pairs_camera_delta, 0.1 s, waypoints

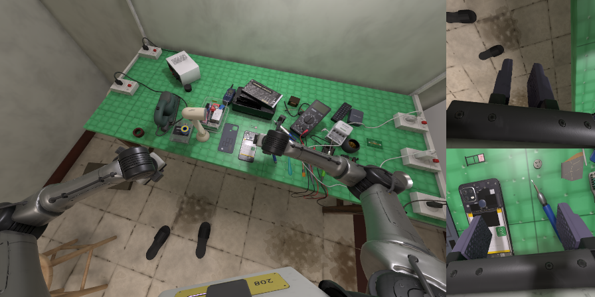R 194 -29 669, 12 -6 99, 96 24 -10, 89. L -255 86 560, -16 26 95, 66 -69 30, 24. Camera 666, 0 -40 -92

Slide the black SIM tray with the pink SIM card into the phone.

R: position x=-1 y=+0 z=+0 rotation rx=-0.5 ry=+0.4 rz=+0.9 | L: position x=+11 y=-7 z=+3 rotation rx=+0.0 ry=+0.6 rz=+1.4
